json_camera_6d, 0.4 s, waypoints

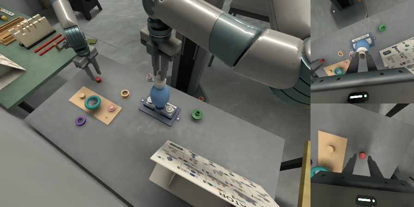R -352 -166 882, 2 52 86, 41 -78 46, 44. L 18 -112 571, 2 51 86, 72 58 -37, 25. Base. Camera 713, -2 -52 -86
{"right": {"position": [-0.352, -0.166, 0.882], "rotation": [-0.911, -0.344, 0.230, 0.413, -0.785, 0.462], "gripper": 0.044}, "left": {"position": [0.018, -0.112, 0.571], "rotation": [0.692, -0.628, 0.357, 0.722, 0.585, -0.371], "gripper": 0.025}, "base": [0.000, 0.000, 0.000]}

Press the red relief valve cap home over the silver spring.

{"right": {"position": [-0.352, -0.166, 0.882], "rotation": [-0.911, -0.344, 0.230, 0.413, -0.785, 0.462], "gripper": 0.044}, "left": {"position": [0.018, -0.112, 0.572], "rotation": [0.992, 0.102, -0.081, -0.129, 0.854, -0.505], "gripper": 0.000}, "base": [0.000, 0.000, -0.001]}
